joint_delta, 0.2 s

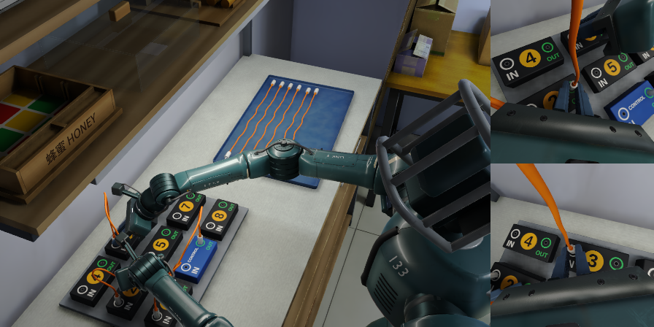R joints 84 17 -87 45 -107 48 18, 752 -146 887, 63 15 -76, 25 -97 1, 13. L joints 86 5 -96 46 -75 44 -20, 673 -52 882, 37 -53 -76, -82 -58 0, 13. Torso joints 322. Base. Camera 310 669 1882, 10 -75 -65, -99 -14 0

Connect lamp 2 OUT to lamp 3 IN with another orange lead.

R489479500460516509472487 L488488499475504511486487 T499 B500500500
